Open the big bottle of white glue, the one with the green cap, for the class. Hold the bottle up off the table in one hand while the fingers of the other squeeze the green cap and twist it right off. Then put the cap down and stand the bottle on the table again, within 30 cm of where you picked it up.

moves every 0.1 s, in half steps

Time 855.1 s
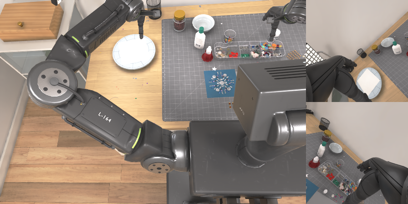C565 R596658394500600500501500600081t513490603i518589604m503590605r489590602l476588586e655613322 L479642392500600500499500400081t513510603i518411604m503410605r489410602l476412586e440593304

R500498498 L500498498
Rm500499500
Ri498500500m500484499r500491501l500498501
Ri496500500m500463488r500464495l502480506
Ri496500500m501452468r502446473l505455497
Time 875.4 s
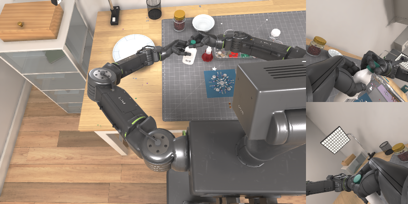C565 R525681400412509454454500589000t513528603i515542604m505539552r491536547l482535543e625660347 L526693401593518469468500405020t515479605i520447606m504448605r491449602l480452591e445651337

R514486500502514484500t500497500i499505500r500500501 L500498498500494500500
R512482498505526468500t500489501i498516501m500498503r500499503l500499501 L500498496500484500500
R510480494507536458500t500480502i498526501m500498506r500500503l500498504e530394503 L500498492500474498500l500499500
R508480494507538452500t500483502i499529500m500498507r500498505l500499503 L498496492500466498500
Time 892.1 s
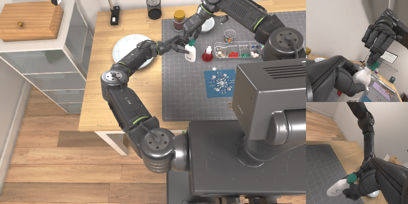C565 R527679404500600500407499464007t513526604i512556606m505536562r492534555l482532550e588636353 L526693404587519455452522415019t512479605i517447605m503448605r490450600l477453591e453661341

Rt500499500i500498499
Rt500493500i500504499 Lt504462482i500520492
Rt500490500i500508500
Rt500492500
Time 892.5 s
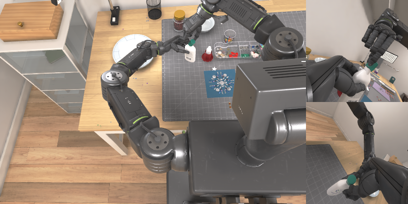C565 R527679404500600500407500464014t513521605i513558605m505536562r492534555l482533550e588636353 L526693404587519455452522415019t513479605i516446605m503448605r490450600l477453591e453661341

Ri500504500
hold
hold
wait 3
R502498494
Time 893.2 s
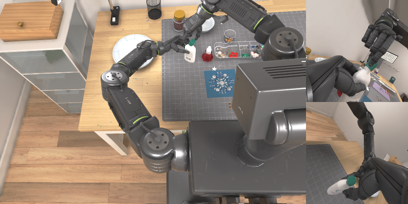C565 R527679404500600500407500464020t513517604i513562605m505536562r492534555l482533550e588636353 L526693404587519455452522415019t513479605i515446605m503448605r490451600l477453591e453661341

R502498490 Lt502462482i501521491r501505498
R502500488
R504500486
R504500484 Li504522491
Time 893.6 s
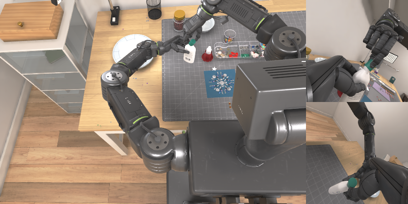C565 R527679403500600500407500464020t513517604i513562605m505536562r492534555l482533550e590636353 L526693404587519455452522415019t513479605i513446605m503448604r490452599l477453591e453661341

hold
R502498490
hold
hold
hold
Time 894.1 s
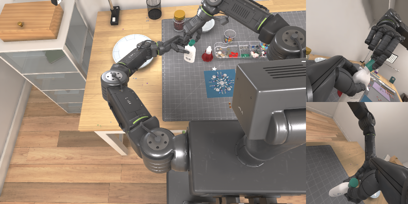C565 R527679402500600500407500464020t513517604i513562605m505536562r492534555l482533550e593636354 L526693404587519455452522415019t513479605i516446605m503448605r490451600l477453591e453661341

R504500498t500504500i500497500
R504502502t500505500i500496500
Rt500505500i500495500
R504502498t500504500i500495500 Lt501462482r500504499
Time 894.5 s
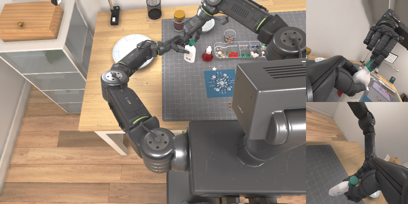C565 R527679402500600500407500464013t513521604i513558605m505536562r492534555l482533550e592636354 L526693405587519455452522415019t513479605i516446605m503448605r490451600l477453591e453661341

R504500496t500504500i500495500
Rt500504500i500495500
Rt500510497i501490497m500500499l500500499
Rt502524491i504477490m500500498r500500498l500500498
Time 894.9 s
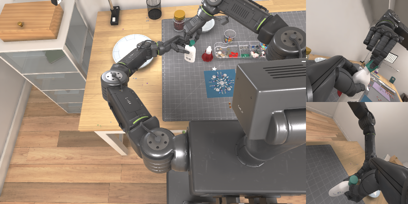C565 R527680402500600500407500464008t513525604i513554605m505536562r492534555l482533550e592636354 L526693404587519455452522415019t512479605i516446605m503448605r490450600l477453591e453661341

Rt504533484i506468483m500500497
Rt504530485i506471484m500500497r500500497l501500498
Rt504531485i506469484m500500497l501501498
Rt504530485i505470484m500500497r500500498
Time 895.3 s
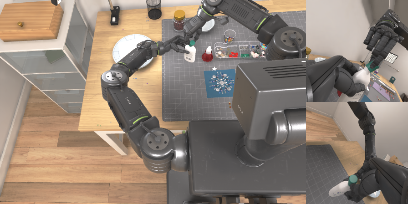C565 R527680402500600500407500464005t513527604i513553605m506536558r492534552l483533547e592636354 L526693404587519455452522415019t512479605i516446605m503448605r490450600l477453591e453661341

Rt504528487i505472486r500500498l500500498
Rt503524490i504475489m500500497r500500498l500500498
Rt503521492i503478491r500500498
R504500494t503518493i503481492m500500498r500500498l500500498
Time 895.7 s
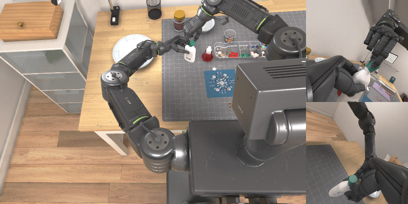C565 R527680402500600500407500464006t512527604i516553605m506536555r492534550l482533545e592636354 L526693404587519455452522415019t512479605i516446605m503448605r490450600l477453591e453661341

Rt502516495i501483494m500501498r500500498
Rt503515495i499484494r500501498l500501498
R502498496t504518493i500481492
Rt504517494i502482494m500501499
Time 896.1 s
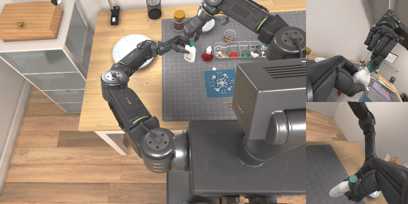C565 R528680402500600500407500464006t514526604i513553605m506537553r492535548l482534543e592636354 L526693404587519455452522415019t511479605i516446605m503448605r490450600l477453591e453661341

R502496494t503516494i503484494r499501499l500501499
R504494492t502518494i504481493
R506488490i503481493
R506482488t501518494r500501500 Lt504462482i501521491r500505498
